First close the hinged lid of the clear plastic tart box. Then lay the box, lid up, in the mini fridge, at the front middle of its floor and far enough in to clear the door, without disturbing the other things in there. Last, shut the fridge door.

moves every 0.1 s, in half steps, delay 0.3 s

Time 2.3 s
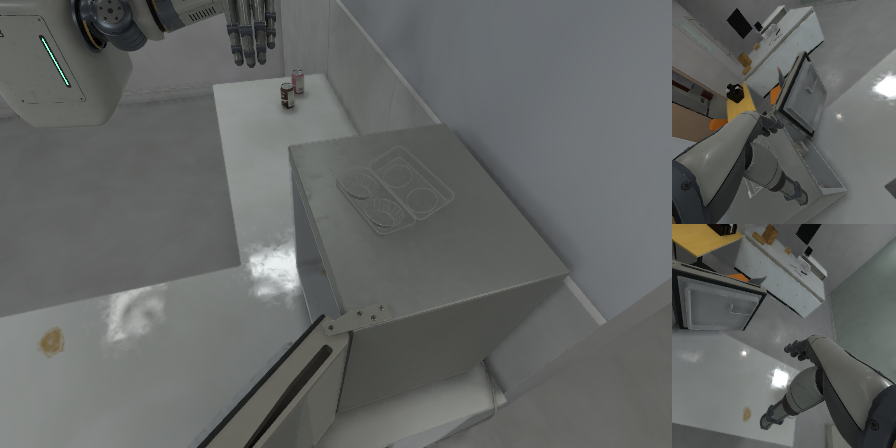C549 R374553361500600500515500401096t515488623i521606624m504606625r487607622l472604602e304525389 L471560398500600499485501599096t515512623i521394624m504394625r487393622l472396602e461560467

hold
L509504499500494500500
L521512495497486500500
L536520492494476499500
L546526490493468500500
L552530491493466500500
L552530491494466499500
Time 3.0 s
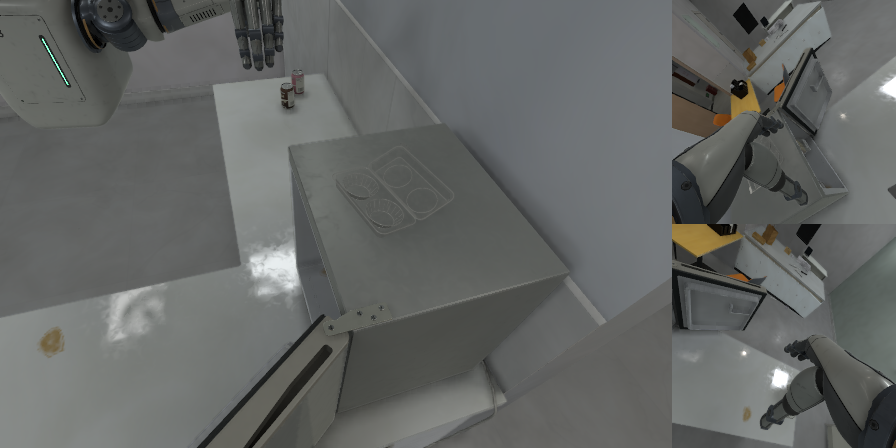C549 R374553361500600500515500401096t515488623i521606624m504606625r487607622l472604602e304525389 L474562398500600498478502598096t515512623i521394624m504394625r487393622l472396602e461561467

L551530489494464499500
L551530489493464497500
L552530488492464499500
L551528489493466500500
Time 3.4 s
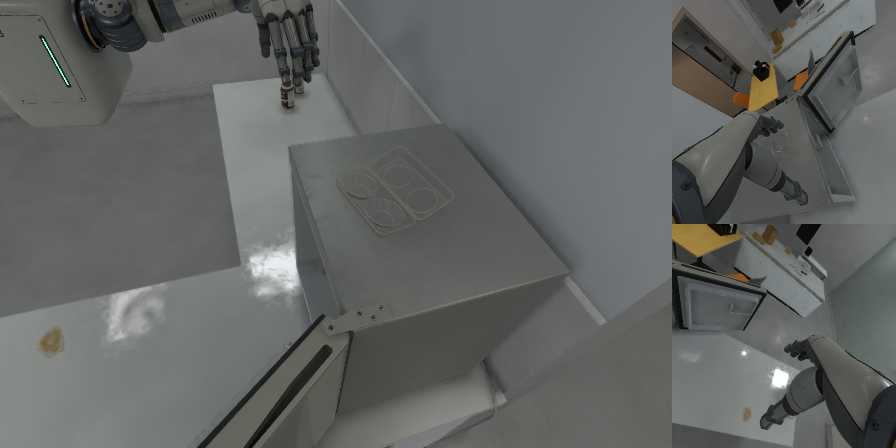C549 R374553361500600500515500401096t515488623i521606624m504606625r487607622l472604602e304525389 L485569395501600493454506588096t515512623i521394624m504394625r487393622l472396602e460563470

L551528489494464499500
L551530489493464497500
L552530488492464499500
L552530488493466500500
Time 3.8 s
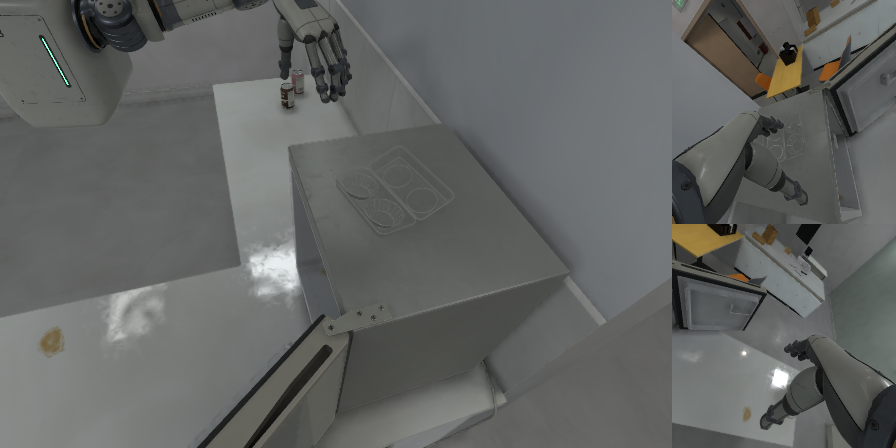C549 R374553361500600500515500401096t515488623i521606624m504606625r487607622l472604602e304525389 L497575393503599489431510572096t515512623i521394624m504394625r487393622l472396602e460563472

L552530488494464499500
L551530489493464497500
L551530489492464499500
L551528489493466500500
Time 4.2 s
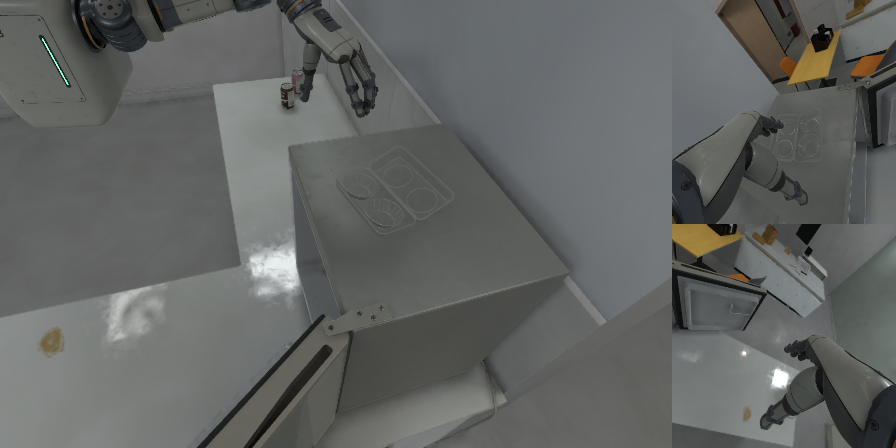C549 R374553361500600500515500401096t515488623i521606624m504606625r487607622l472604602e304525389 L510583390508599486413514547096t515512623i521394624m504394625r487393622l472396602e462564467

L552528488494464499500
L554528487493464497500
L554528487493464497500
L554530489492464499500
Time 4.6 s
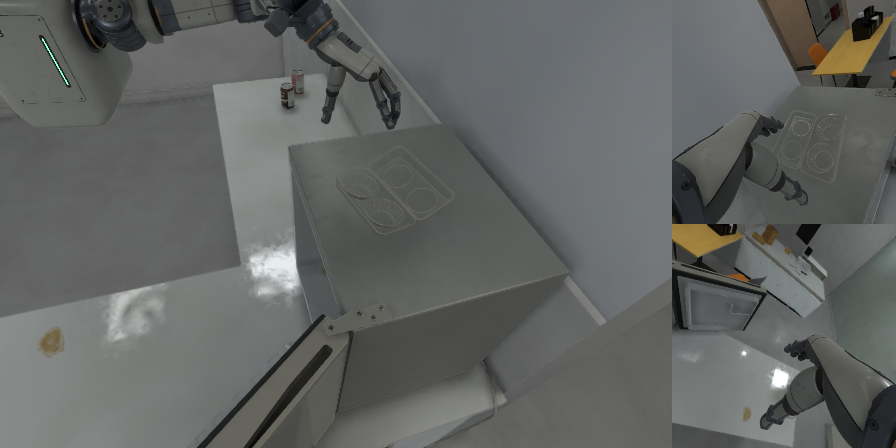C549 R374553361500600500515500401096t515488623i521606624m504606625r487607622l472604602e304525389 L520588388512598483404515524096t515512623i521394624m504394625r487393622l472396602e464567462

L554528489492464499500
L554528489494464499500
L545526488494468499500
L536520489496474498500
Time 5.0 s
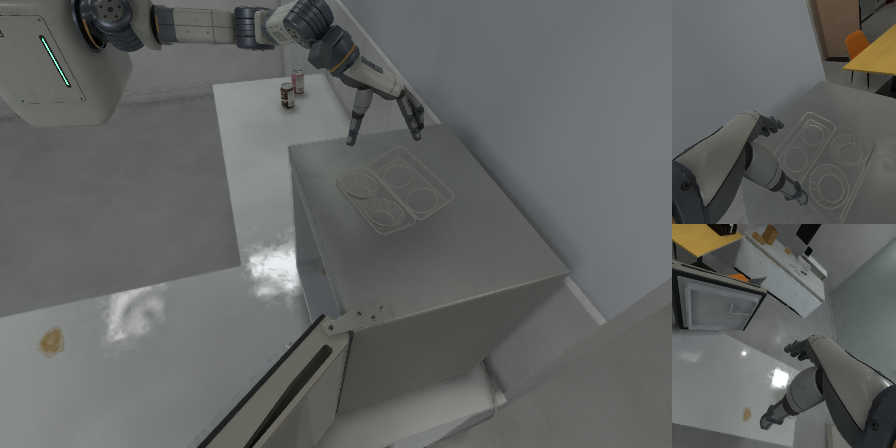C549 R374553361500600500515500401096t515488623i521606624m504606625r487607622l472604602e304525389 L534596385517597482402516493096t515512623i521394624m504394625r487393622l472396602e466579445

L525512494496484498500
L510504498499494498500
hold
hold
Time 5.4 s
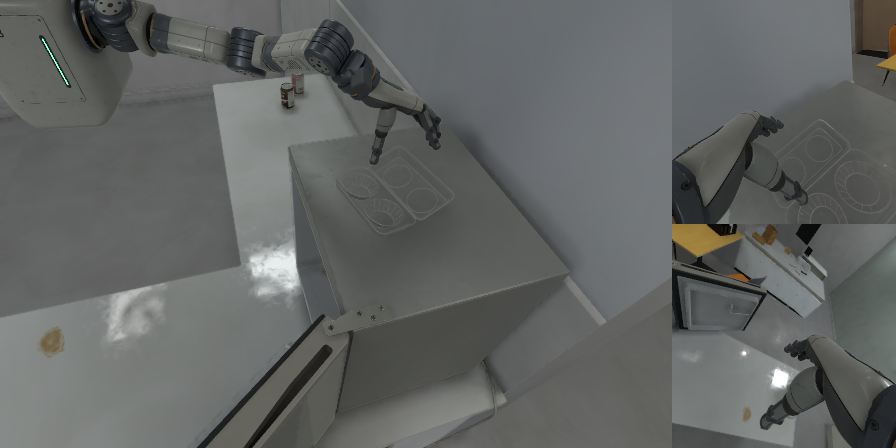C549 R374553361500600500515500401096t515488623i521606624m504606625r487607622l472604602e304525389 L541601382521596483405516474096t515512623i521394624m504394625r487393622l472396602e464582432

L498502501
L498514501
L497528502
L495542503501500502500
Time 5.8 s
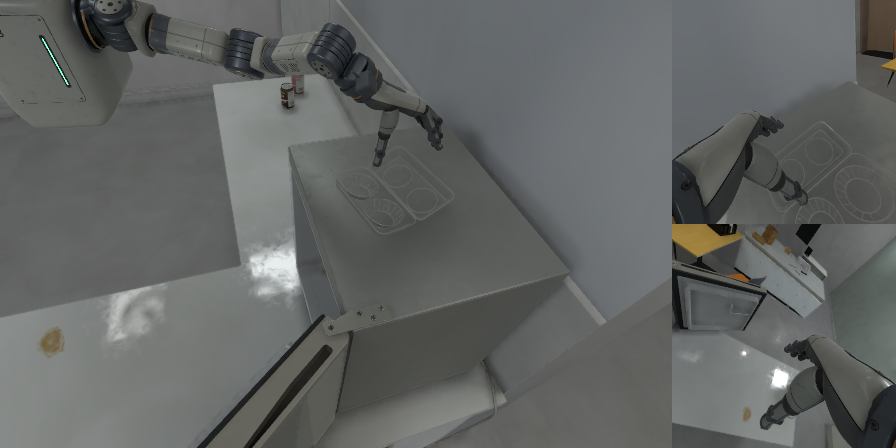C549 R374553361500600500515500401096t515488623i521606624m504606625r487607622l472604602e304525389 L542601382521596483405516473096t515512623i521394624m504394625r487393622l472396602e464582431

L495548503
L498546504
L497538502
L498528501
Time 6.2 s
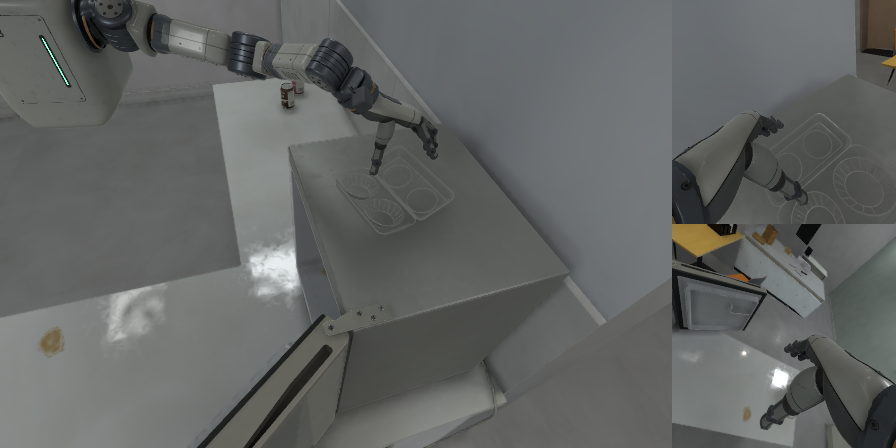C549 R374553361500600500515500401096t515488623i521606624m504606625r487607622l472604602e304525389 L541609383521596484405516473096t515512623i521394624m504394625r487393622l472396602e464585436

L500520500
L500512500
hold
hold
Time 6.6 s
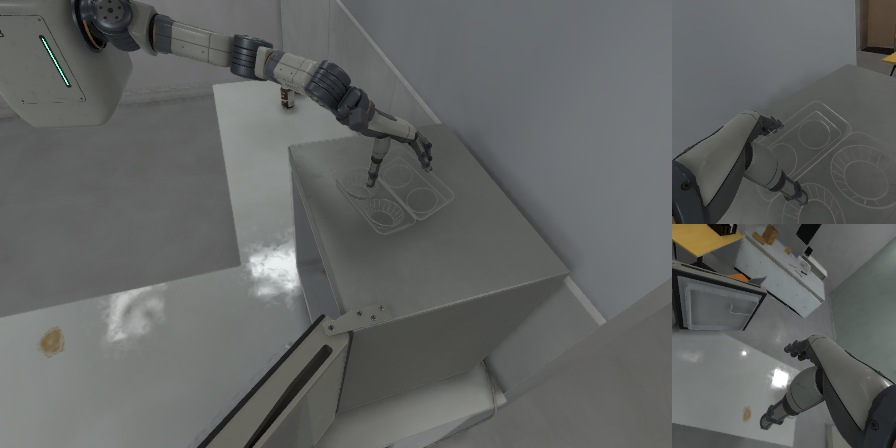C549 R374553361500600500515500401096t515488623i521606624m504606625r487607622l472604602e304525389 L541616384521596484405516473096t515512623i521394624m504394625r487393622l472396602e464587438

Li500505501m500505500r500505500l500503502
hold
Li500506501m500505500r500505500l500503502
Lt499497501i500502501m500499500r500506500l500505502
Lt499492502i500503501m500500501
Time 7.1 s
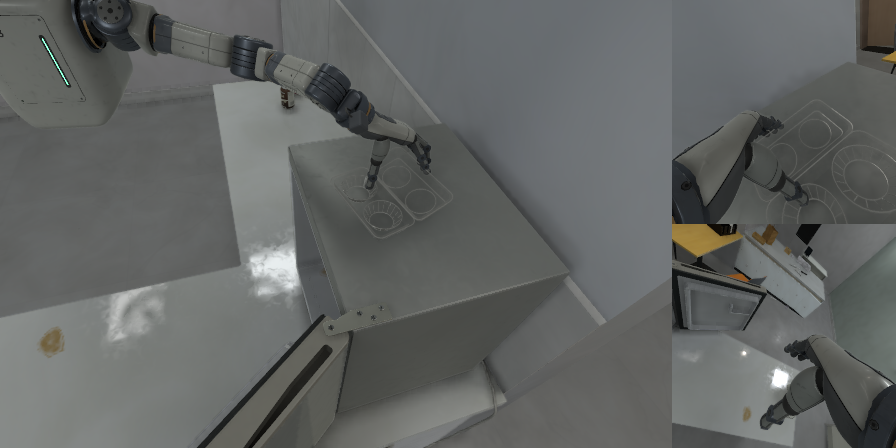C549 R374553361500600500515500401096t515488623i521606624m504606625r487607622l472604602e304525389 L541616384521596484405516473096t516513623i521398625m504398625r488397622l472398604e464587438

Lt499488503i500505501m500501500l500498499
L499502498502500499500t499488503i500506501l501500500
L499500498503500498500t499487503i500508501m500504500r500503500l501502501
L500500500504500495500i500509501l500498499
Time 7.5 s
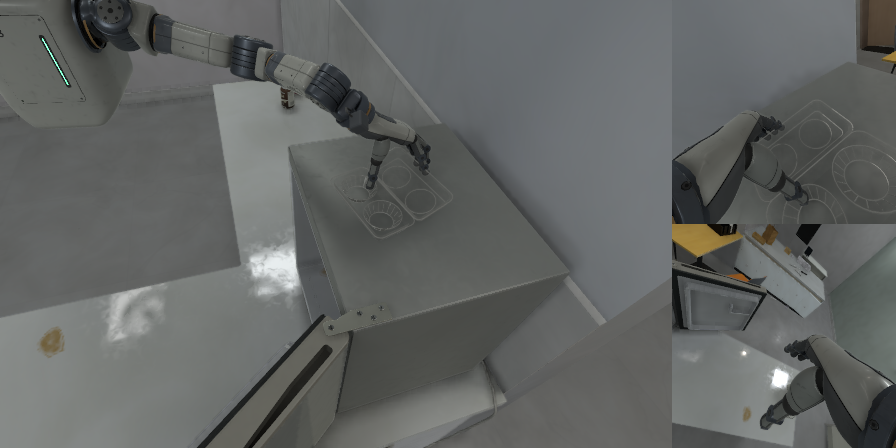C549 R374553361500600500515500401096t515488623i521606624m504606625r487607622l472604602e304525389 L541616384521596484405516473096t516511623i521399625m504398626r488403622l472400605e464587438

L498500501503500493500t499488503m500503500r500503500
L497498500506500491500
L496494498513500484500
L491492494520498476500
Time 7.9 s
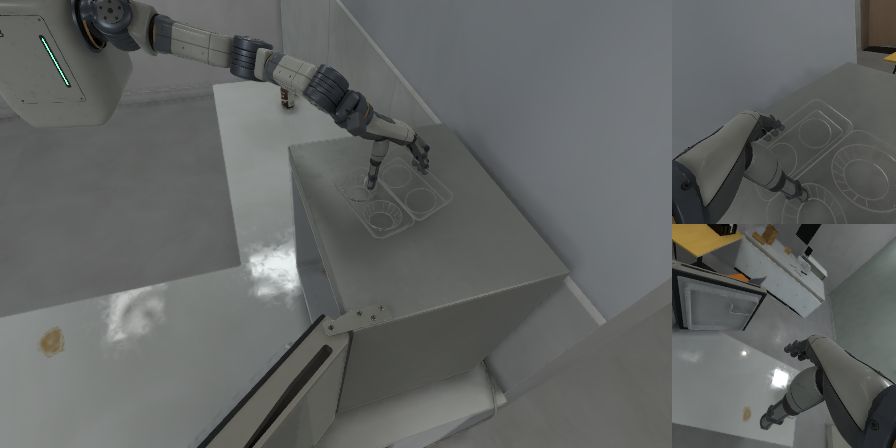C549 R374553361500600500515500401096t515488623i521606624m504606625r487607622l472604602e304525389 L540616383523596485405518473095t517510624i521399625m504401626r488405622l472398604e464587438

L488490494523498474500
L487490492522498472500
L488492489524498471500
L488494489524498471500
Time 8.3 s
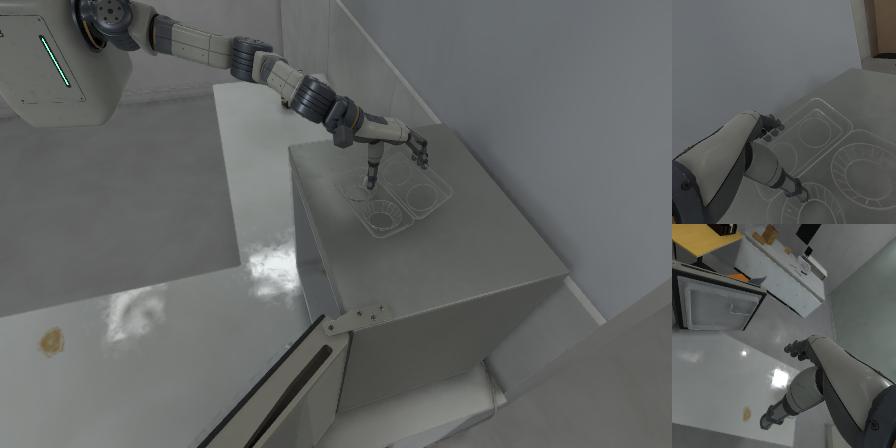C549 R374553361500600500515500401096t515488623i521606624m504606625r487607622l472604602e304525389 L539613383535594496409533475095t517510624i521399625m504401625r488405621l472397603e464588438

L485496489522498472500
L485498489522496472500
L485498489523496474500
L484500487523496474500
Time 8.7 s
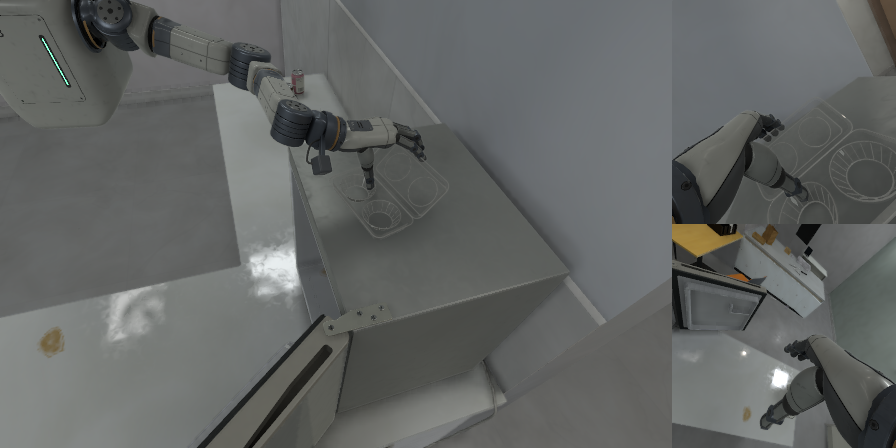C549 R374553361500600500515500401096t515488623i521606624m504606625r487607622l472604602e304525389 L538610382554584512419555480094t517509624i521399624m504401625r487405622l472397603e463590435

L482502488522496472500
L482504488522496472500
L485506489522496472500i500510502e488514476
L485508489522496472500e487514475
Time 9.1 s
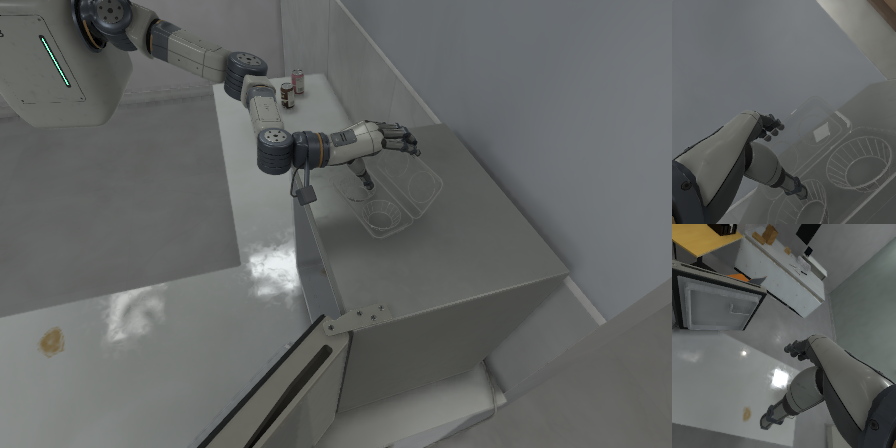C549 R374553361500600500515500401096t515488623i521606624m504606625r487607622l472604602e304525389 L535608381568568526432573488092t516506625i521398624m504400625r487405622l472397603e461593431

L485510489522494472500e483518473
L486510490519494472500
L489508491516496477500r500502500
L491508494513498484500
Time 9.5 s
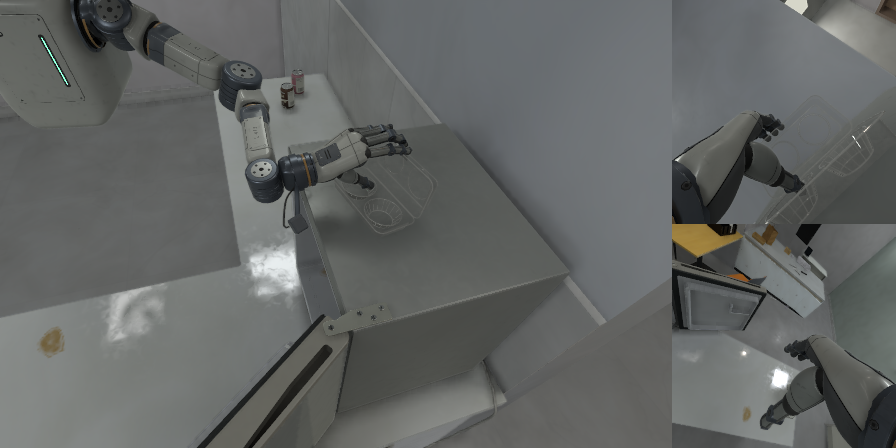C549 R374553361500600500515500401096t515488623i521606624m504606625r487607622l472604602e304524389 L532607379580547538450587499086t516500626i521399625m504401625r487406622l472397603e459597426

L496508498508498490500
hold
hold
hold
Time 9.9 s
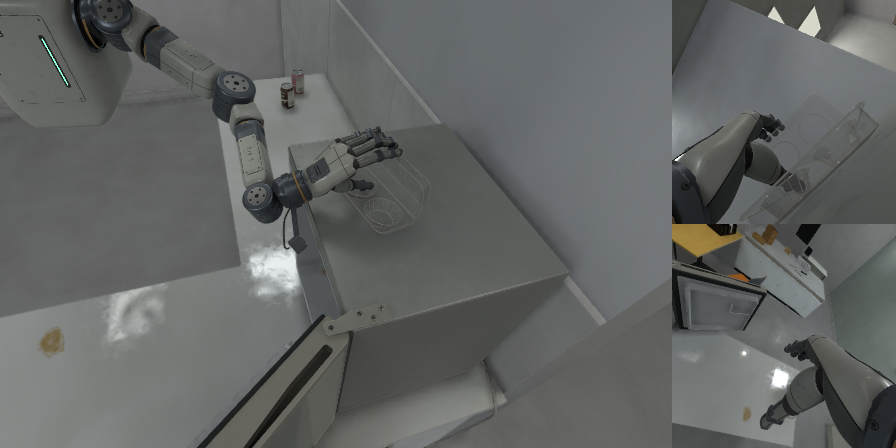C549 R374553361500600500515500401096t515488623i521606624m504606625r487607622l472604602e304525389 L529607377585528545465593508085t516500626i521399625m504401625r487407621l472397603e455600421

L498500501493502505500
L493496500485506510500t499500500i499507502m500501500r500499500l500501500
L484492499478510513500t500505499i499502501m500499500r500495500l500501501
L480486499471512515500t500509498i499498500m500497500r500492500l500501501
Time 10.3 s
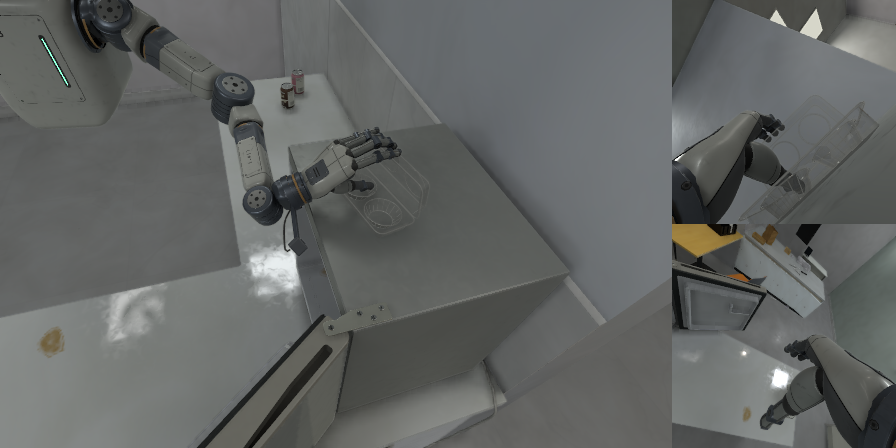C549 R374553361500600500515500401096t515488623i521606624m504606625r487607622l472604602e304525389 L529607377585528544465593507085t516500626i521399625m504401625r487407621l472397603e455600420

L478482500470512516500m500497500r500493500l500502501
L480482499470512516500i500498500l500501501
L483482497474508523500
L488482496481504528500
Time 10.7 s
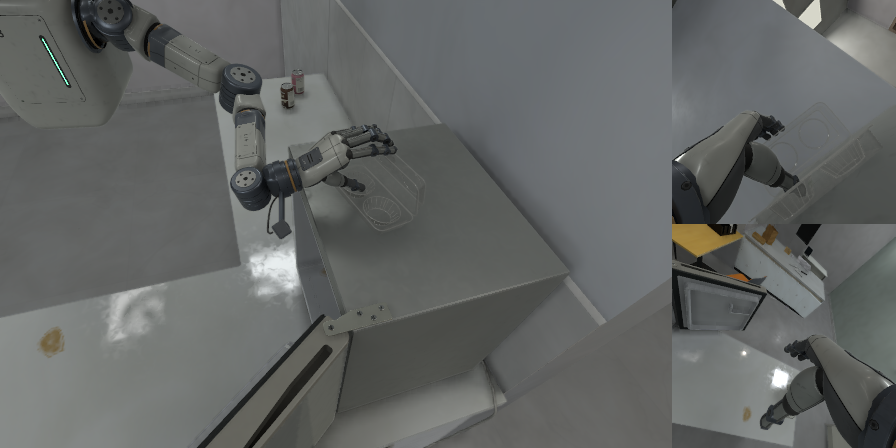C549 R374553361500600500515500401096t515488623i521606624m504606625r487607622l472604602e304525389 L525605377584546529455589492092t515506625i521400625m504399625r487400622l472399604e459597428

L490482497486502532500
L490484497487500534500
L492484499490498534500
L493486497490500534500
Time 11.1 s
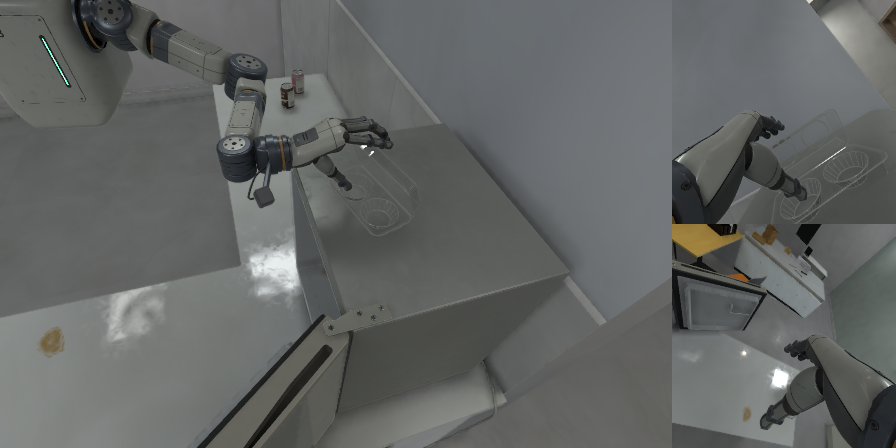C549 R374553361500600500515500401096t515488623i521606624m504606625r487607622l472604602e304525389 L522602375576563517440578481094t515508624i521399625m504399625r487398622l472400605e461595431

L495494496490500534500
L493502497490500531500
L484502491493500525500e499490491
L476498487495500518500
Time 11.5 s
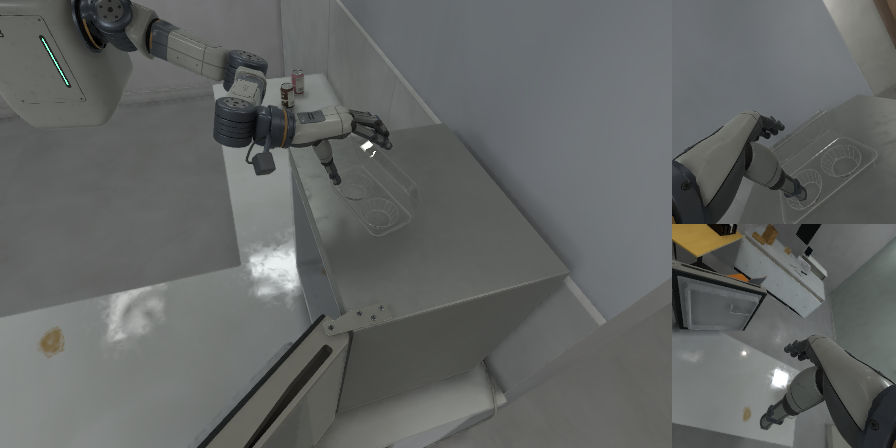C549 R374553361500600500515500401096t515488623i521606624m504606625r487607622l472604602e304525389 L519600374553584510420554475094t515508624i521399625m504399625r487398622l472400605e462591429

L471500483496500515500
L470502482494500516500
L469506480494500516500
L470508482494500516500
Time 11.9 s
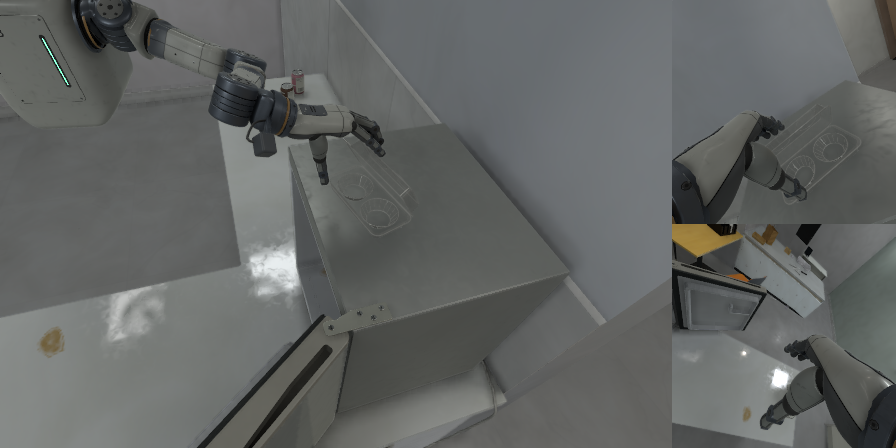C549 R374553361500600500515500401096t515488623i521606624m504606625r487607622l472604602e304525389 L514600372540592506412540473094t515508624i521398625m504399625r487398622l472400605e461590426

L474510484494500516500
L480510489496500512500
L488506494499500508500
hold
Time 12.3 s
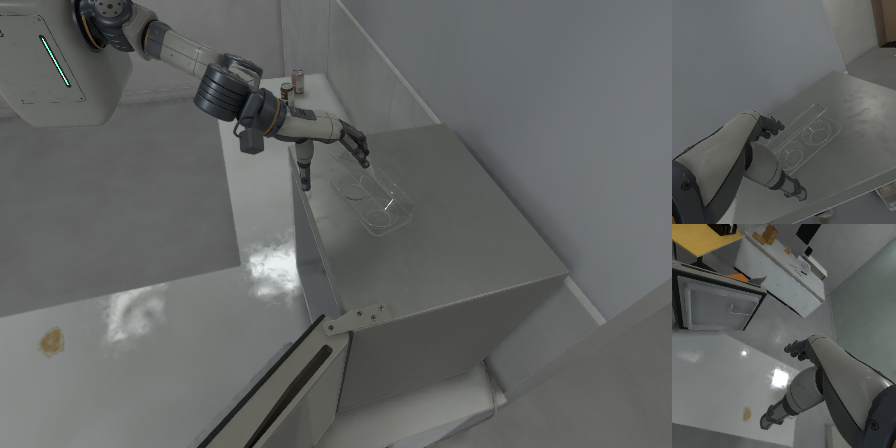C549 R374553361500600500515500401096t515488623i521606624m504606625r487607622l472604602e304525389 L507602368528596501408527471094t515508624i521398625m504399625r487398622l472400605e459590422

L500500500
hold
Lt500505499i500496499m500495500r500495500l500495497
L501500502
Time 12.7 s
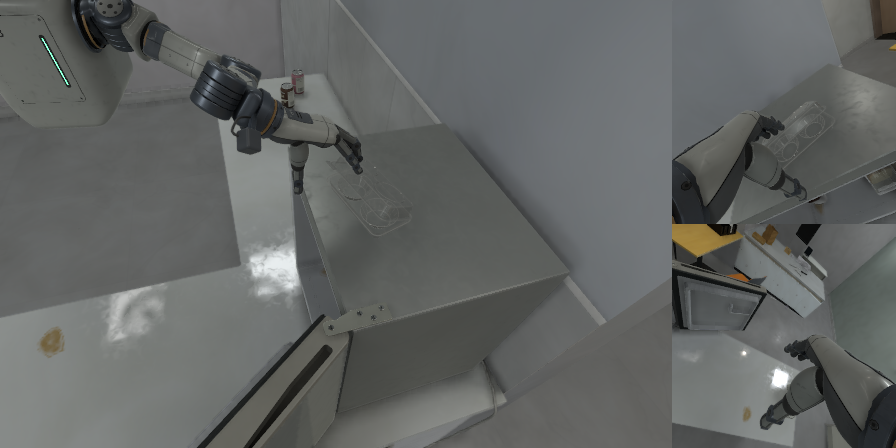C549 R374553361500600500515500401096t515488623i521606624m504606625r487607622l472604602e304525389 L505603367524597501407523471094t515508624i521398625m504399625r487398622l472400605e459590421

L501498504500498500500r500496500
L500498507
L500500507498496501500l499498499
L500512500497490507500
L499524491494484512500
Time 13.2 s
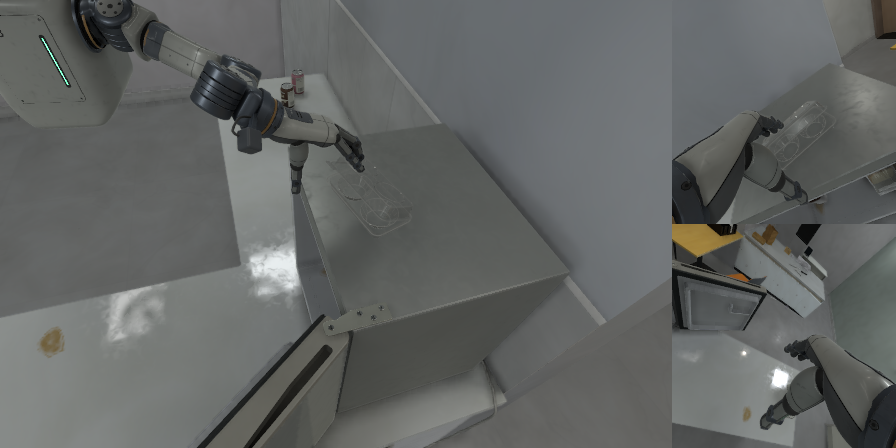C549 R374553361500600500515500401096t515488623i521606624m504606625r487607622l472604602e304525389 L505603367524597501407523470096t515512623i521394624m504394625r487393622l473397603e459590421

L494528485491480516500
L493526483491480516500
L495526489494488509500
L497528495
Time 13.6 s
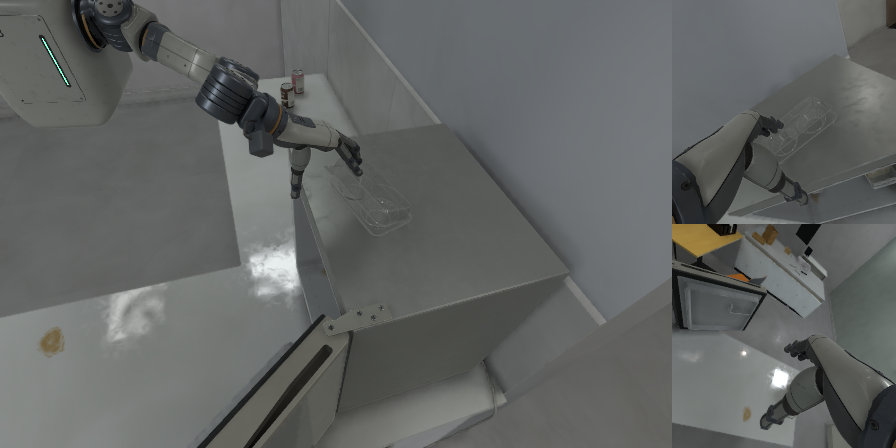C549 R374553361500600500515500401096t515488623i521606624m504606625r487607622l472604602e304525389 L505606367518598499409516462096t515512623i521394624m504394625r487393622l472396602e458591419

L499532498
L502536499m499505502
hold
Lm498508503
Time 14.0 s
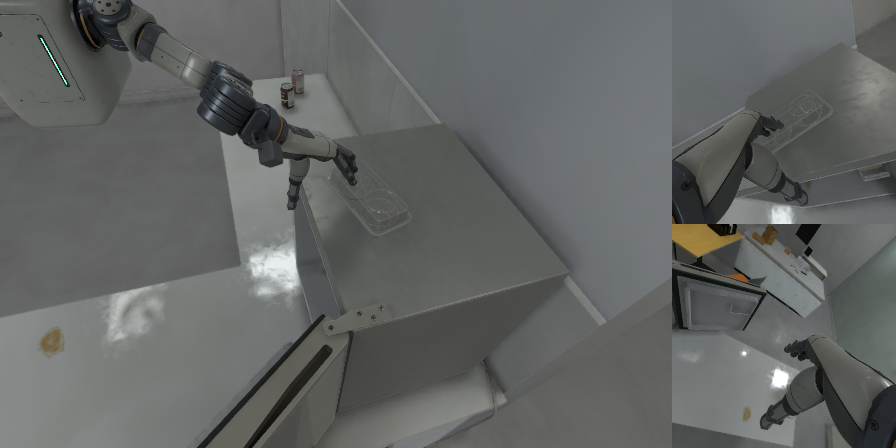C549 R373553361500600500515499401096t515488623i521606624m504606625r487607622l472604602e304525389 L503610364515599498412512454096t515512623i521394624m505389623r487393622l472396602e455592415

L507528500m498509504
Lm498510504
L506524501m498511505
L506510501m498512505
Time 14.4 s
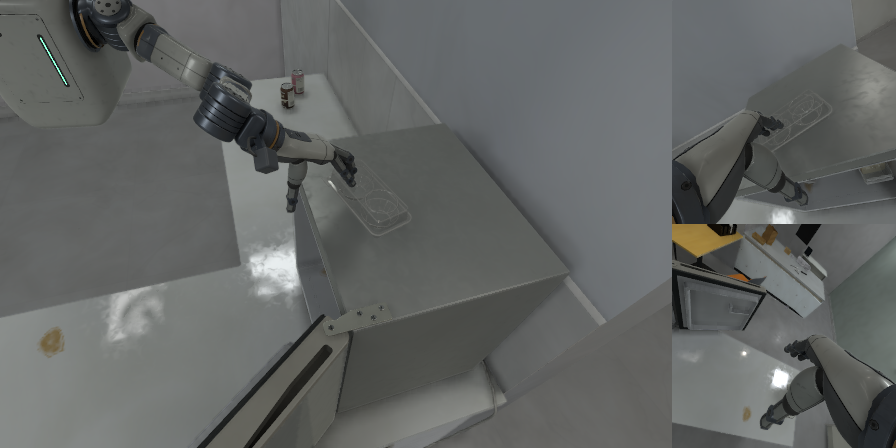C549 R373553361500600500515500401096t515488623i521606624m504606625r487607622l472604602e304525389 L503610364517598499412515454096t515513623i521394624m505389623r487393621l472396602e455592415

L510494503m498513505
L527482510492502510500m498513503
L545474522489504505500
L563478534488506501500m500503500
L572490540487508499500m501494498e526486548
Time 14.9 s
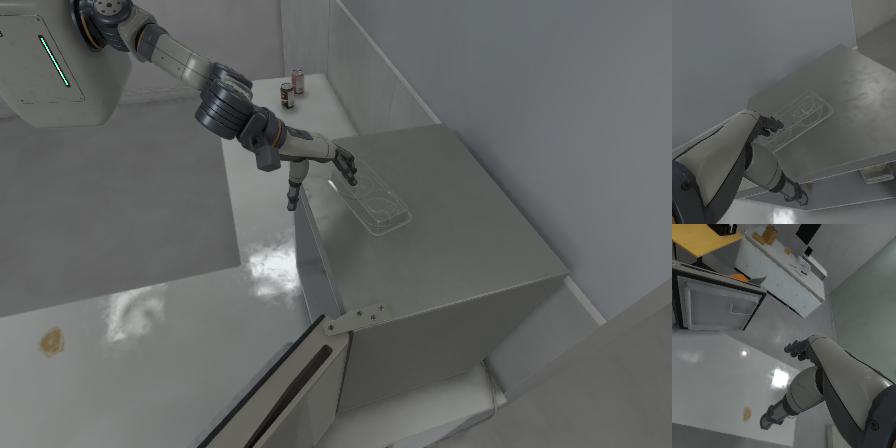C549 R374553361500600500515500401096t515488623i521606624m504606625r487607622l472604602e304525389 L503609365516599499412513455096t515513623i521394624m504393626r487393622l472396602e455591414

L566510535489508498500m501492498e522494548
L549528524493504497500m501493498
L522538511496502498500
L504542502
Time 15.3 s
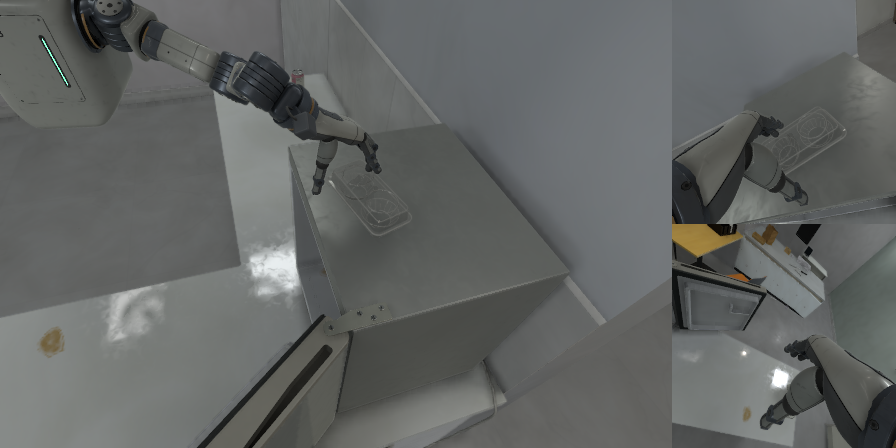C549 R374553361500600500515500401096t515488623i521606624m504606625r487607622l472604602e304525389 L518606372514598489410508458096t515513623i521394624m503399627r487393622l472396602e461588424

L496536498
L496528498
L499516498
hold
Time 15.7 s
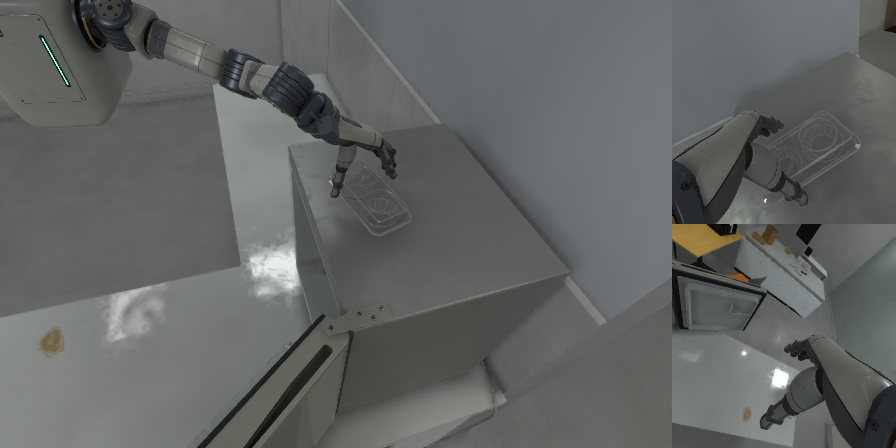C549 R374553361500600500515500401096t515488623i521606624m504606625r487607622l472604602e304525389 L522614374515598487409508459096t515513623i521394624m504394625r487393622l472396602e461591428

hold
Lt500494501i500505501m500506500r500506500l500504502
Lt500488501i500512501m500512500r500512500l500509505
Lt500486501i500514501m500512500r500512500
L502500499500502500500t500487500i500511500m500512500r500512500l500506503
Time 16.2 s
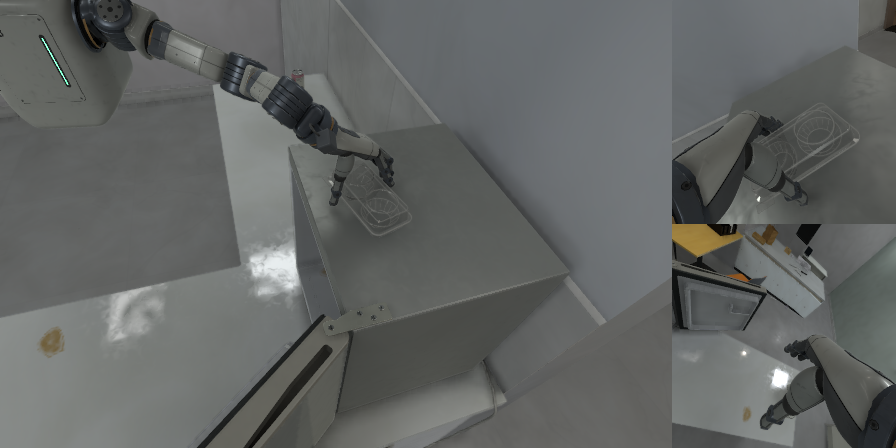C549 R374553361500600500515500401096t515488623i521606624m504606625r487607622l472604602e304525389 L522617374515598486409508459096t515513623i521394624m504394625r487393622l472396602e461592428

Lt500495500i500502500m500507500r500506500l501507503
Lt500495501m500498500l501504502
Lt500491501i500504501m500498500l501500500
L500498500l500499500
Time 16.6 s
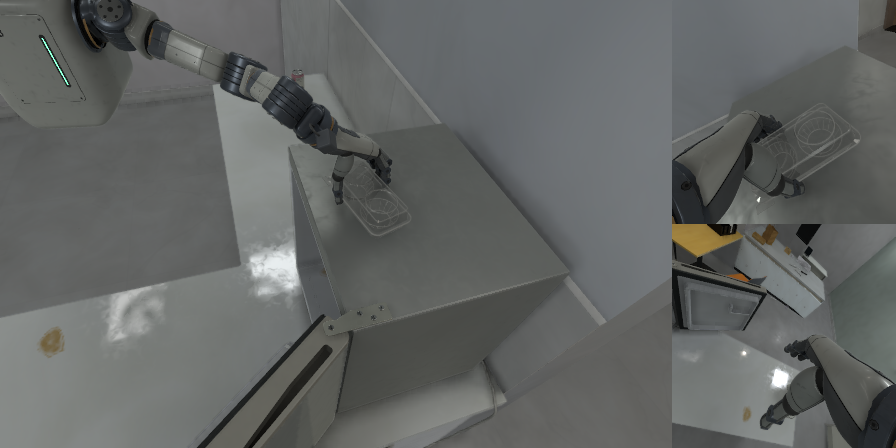C549 R374553361500600500515500401096t515488623i521606624m504606625r487607622l472604602e304525389 L522617373515598486409508460079t515500624i521406625m504407625r487407622l472404607e461592428

L500486500t498488501i500506501m500502500r500502500
L496472498t498490501l499500500
L478462493500504500500i500507501r500501500l500499500
L455460485500508500500t500490500l500498499
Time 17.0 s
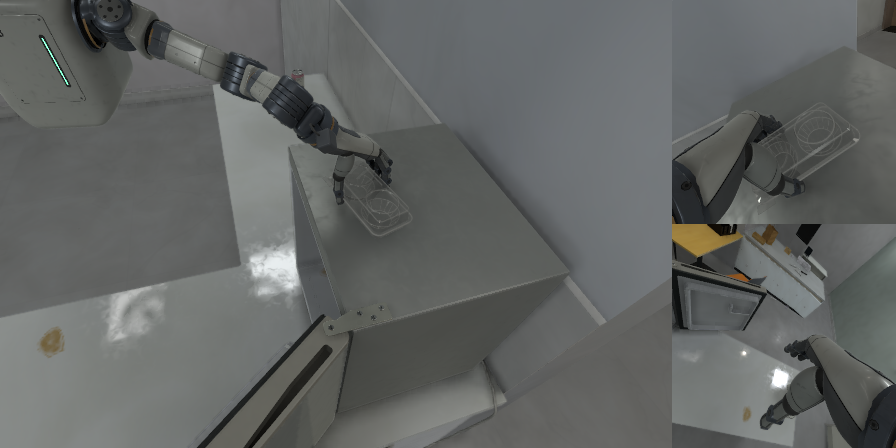C549 R374553361500600500515500401096t515488623i521606624m504606625r487607622l472604602e304525389 L522616373515598486409508460079t516499624i521406626m504406625r487409622l472406607e461592428

L431474478500510500500i500507500
L410492473500514500500m500501500l500501500
L403500470500516500500e498514504
L403502470501516502500i500506501r500501500l499502501e495514496
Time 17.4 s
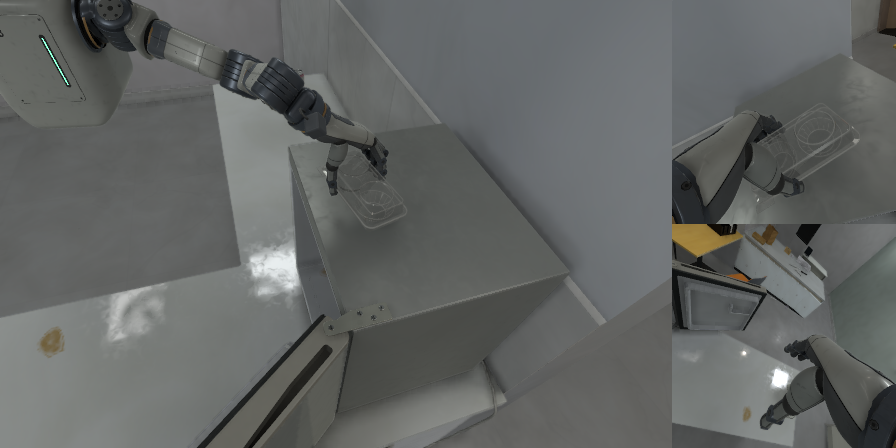C549 R374553361500600500515500401096t515488623i521606624m504606625r487607622l472604602e304525389 L516608371514598486407508463078t515499624i521406626m504407625r487410622l472405607e461591428

L405500469501516502500e499496496
L404502467498516501500e508466501
L410514473498514501500t498490501m500501500r500501500l501500500e508462497
L415530476501514502500e503478493
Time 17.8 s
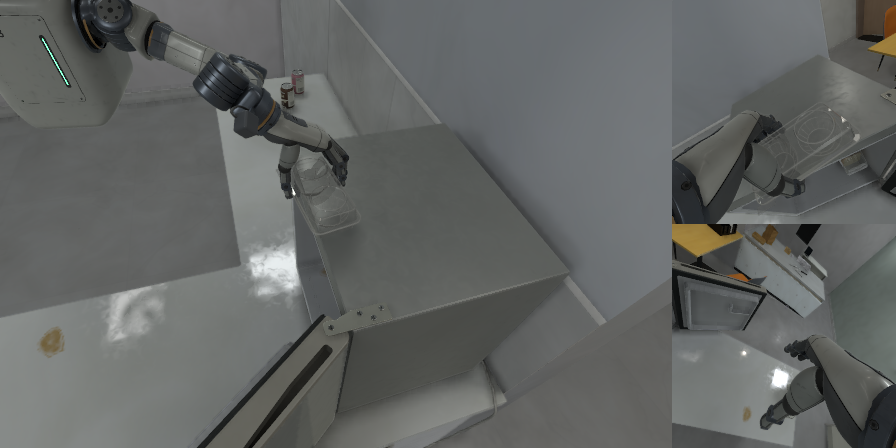C549 R374553361500600500515500401096t515488623i521606624m504606625r487607622l472604602e304525389 L497608365513598484404509473078t517500624i521407625m504408625r487410622l472407608e461594428

L443558481501512502500e501498502
L477584492500506503500
L496586498l499500500
L503568500
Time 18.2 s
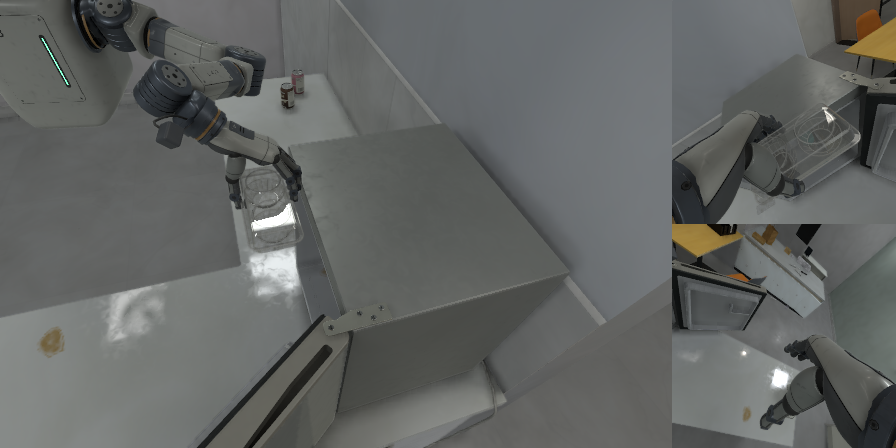C549 R374553361500600500515500401096t515488623i521606624m504606625r487607622l472604602e304525389 L477611359512598483402510484078t516500624i521407626m504408625r487410622l472406607e462588427

L503538500
L501512502
hold
hold
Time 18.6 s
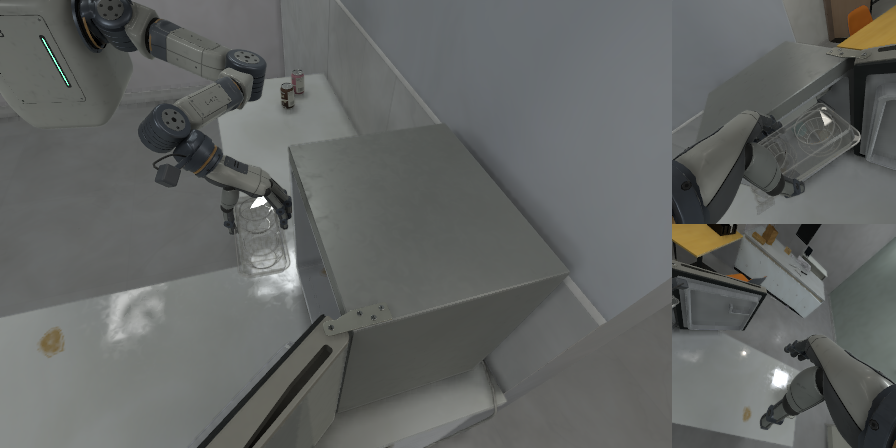C549 R374553361500600500515500401096t515488623i521606624m504606625r487607622l472604602e304525389 L475627358511598482401509486078t515500624i521407626m504408625r487410622l472406607e461592429

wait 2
R500502500 L500502500
R500510500e500510500 L500510500e500508500
R500522500e500524500 L500522500e500520500
R500534500e500536500 L500532500e500534500
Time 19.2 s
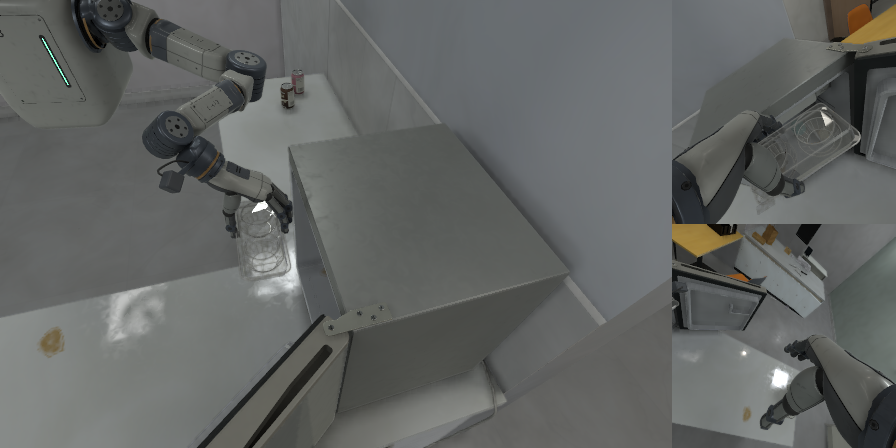C549 R374553361500600500515500401096t515488623i521606624m504606625r487607622l472604602e304525389 L475629358511598482401509486078t515500624i521407626m504408625r487410622l472406608e461592429

R500542500e500540500 L500542500e500540500
R500552500e498544497 L500552500e500544500
R500550500e498544497 L500552500e500544500
R500542500e500540500 L500544500e500542500
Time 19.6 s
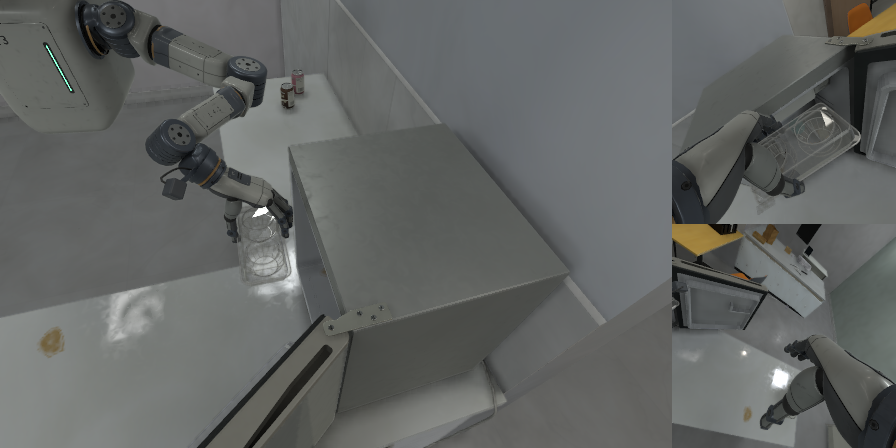C549 R374559361500600500515500401096t515488623i521606624m504606625r487607622l472604602e304532389 L475635358511598482401509486078t515500624i521407626m504408625r487410622l472406608e461599429

R500540500e500540500 L500540500e500540500
R500538500e500540500 L500536500e500540500
R500538500e500540500 L500536500e500538500
R500540500e500540500 L500540500e500540500
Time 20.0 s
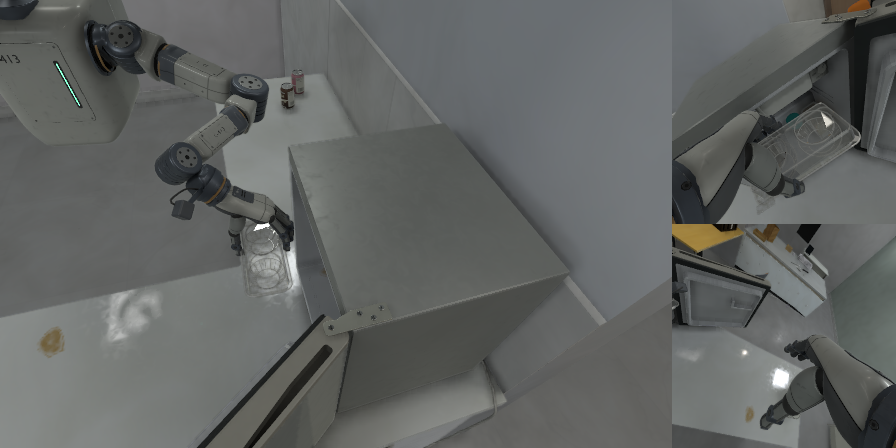C549 R374569361500600500515500401096t515488623i521606624m504606625r487607622l472604602e303541388 L475646358511598482401509486078t515500624i521407626m504408625r487410622l472406608e461608429

R500538500e501540502 L500538500e500540500
R500540500e500540500 L500540500e500542500
R500542500e500540500 L500540500e500540500
R500540500e500540500 L500540500e500540500
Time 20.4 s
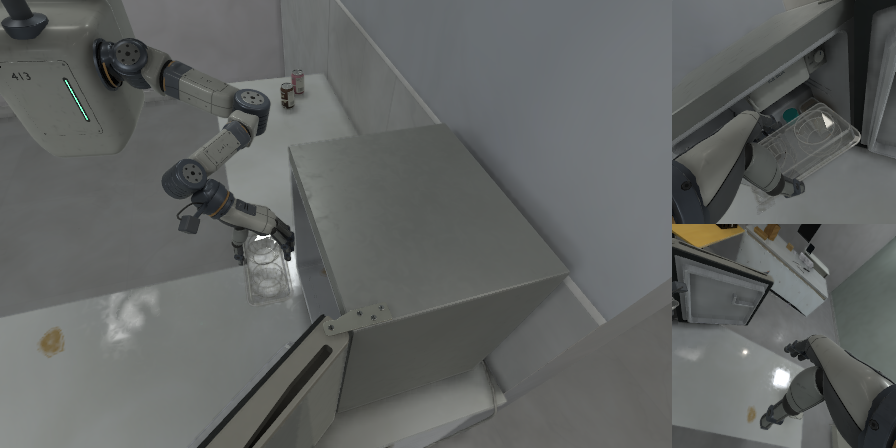C549 R374578361500600500515500401096t515488623i521606624m504606625r487607622l472604602e304550388 L475654358511598482401509486078t515500624i521407626m504408625r487410622l472406608e461617429

R500540500e500540500 L500540500e500540500
R500540500e500540500 L500540500e500540500
R500538500e500540500 L500538500t498489501l501499500e500540500
R500532500e501538502 L500532500e500538500
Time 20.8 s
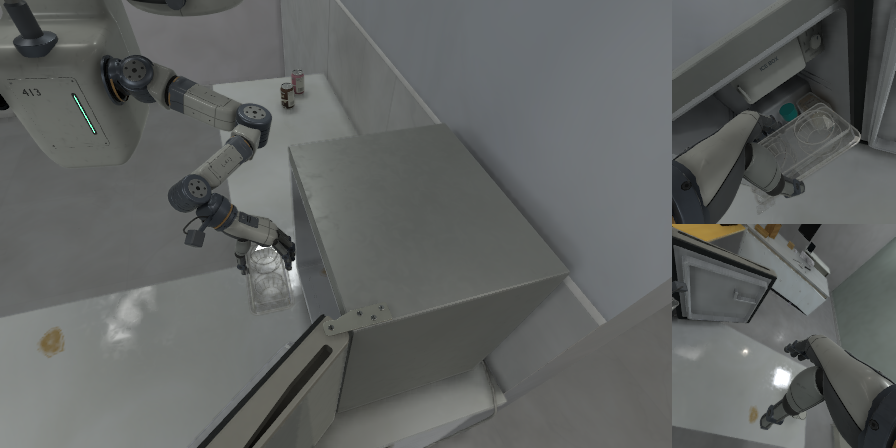C549 R374586361500600500515500401096t515488623i521606624m504606625r487607622l472604602e303556388 L475662358511598482401509486078t515500624i521407626m504408625r487410622l472406608e461624429

R500524500e503534505 L500524500e502534499
R501512502e502520503 L500512500l499497499
hold
hold
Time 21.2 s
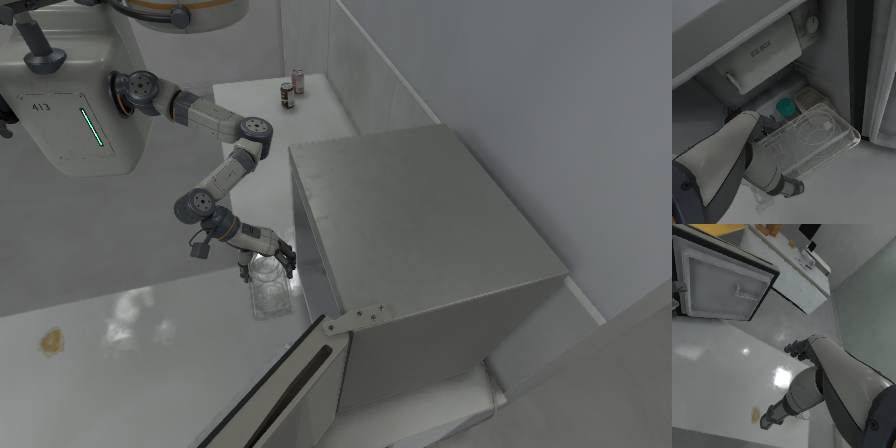C549 R374594361500600500515500401096t515488623i521606624m504606625r487607622l472604602e304565388 L475670358511598482401509487078t514500624i521407626m504408625r487410622l473405607e461632429

Lt501490501
R499502498
hold
L506516501
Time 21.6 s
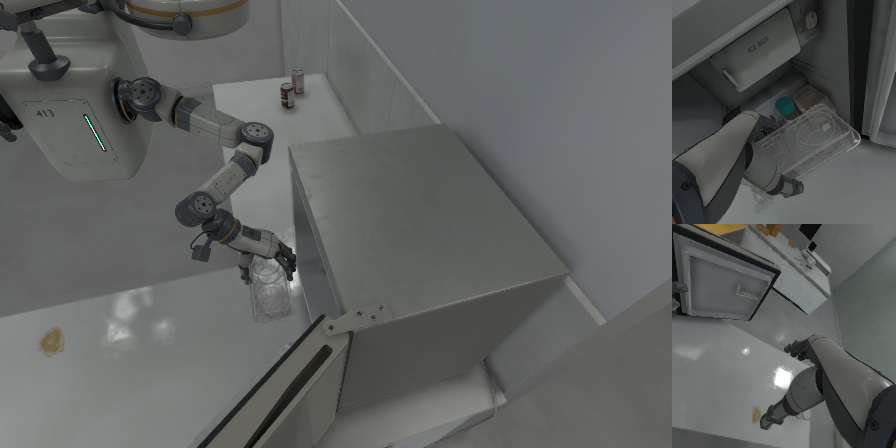C549 R374596361500600500515500401096t515488623i521606624m504606625r487607622l472604602e304568389 L475672358511598482401509486078t514499625i521407626m504407625r487409622l472403606e461635429

L513538505
L526564509500498500500
L532582511500496500500t502490500
L535592512500496500500
L535594512499496498500
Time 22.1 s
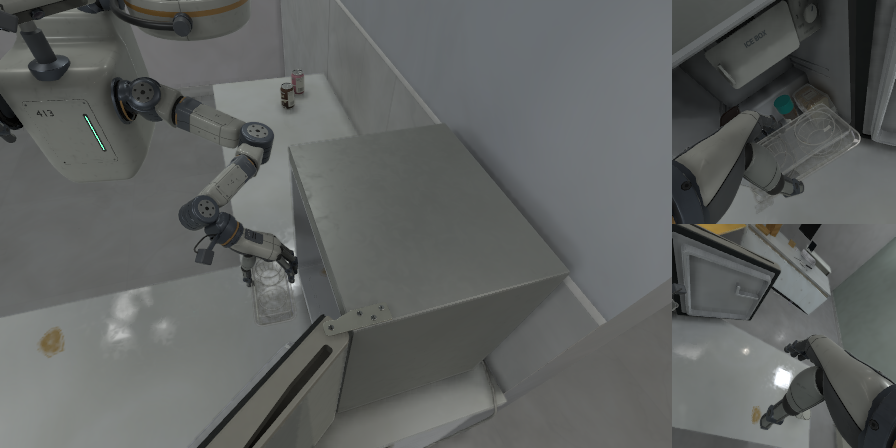C549 R374596361500600500515500401096t515488623i521606624m504606625r487607622l472604602e304568389 L476676358511598482401509487078t514499625i521406626m504407625r487409622l472402606e462636430

L535592512499496498500
L538590512
L541582513499498498500
L548572516499496498500e491518494
